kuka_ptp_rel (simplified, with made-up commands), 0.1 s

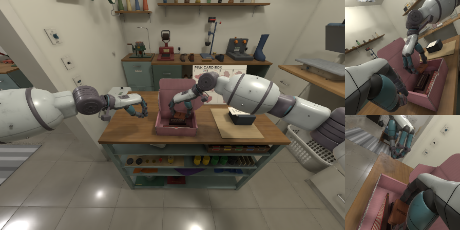R joints 105 42 -77 97 92 -56 -22, 766 -44 926, 5 4 -100, 31 95 5, 60, tips 21 15 153, 30 95 155, 6 96 155. L joints 113 67 -91 120 71 -27 16, 703 156 972, 25 -28 -93, -65 66 -37, 0, tips 20 -51 153, 30 -65 155, 6 -63 154. Torso joints 403. Base. Head 0 40. Camera 232 0 1364, 77 0 -64, 0 -100 0

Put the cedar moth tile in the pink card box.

R: PTP_REL {A1 -0.44, A2 -0.97, A3 -0.72, A4 -1.55, A5 0.19, A6 0.63, A7 -1.94}
R: GRIP(44.4)
L: PTP_REL {A1 0.10, A2 0.06, A3 0.07, A4 0.13, A5 -0.04, A6 -0.09, A7 0.09}
L: GRIP(0.5)
